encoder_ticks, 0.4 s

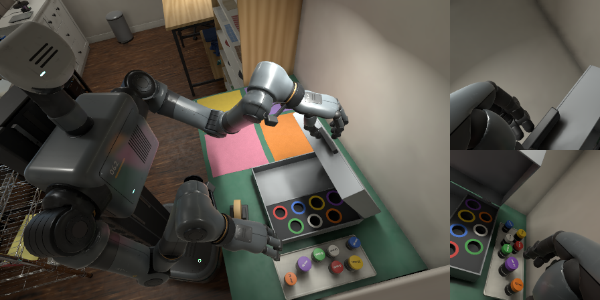R joints 15 6 -18 137 -4 -115 21, 467 -160 986, 0 0 -100, 100 0 0, 96, tips 17 -13 122, 29 106 124, 6 107 125, -18 107 121. L joints 46 12 -16 108 4 -96 28, 650 100 1112, 31 -2 -95, -95 6 -31, 22, tips 17 -27 124, 25 -65 125, 6 -65 125, -14 -64 121. Torso joints 620. Base. Camera 496 -308 1599, -18 57 -80, 98 13 -13
2222,2115,1840,3612,2000,738,2290,96,17,-13,122,29,106,124,6,107,125,-18,107,121,2574,2183,1863,3276,2092,958,2365,22,17,-27,124,25,-65,125,6,-65,125,-14,-64,121,620,0,0,2048

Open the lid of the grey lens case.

2223,2115,1841,3611,2001,737,2290,96,17,-13,122,29,106,124,6,107,125,-18,107,121,2718,2206,1919,3044,2163,997,2333,19,17,-29,124,25,-65,125,6,-65,125,-14,-65,121,620,0,0,2048
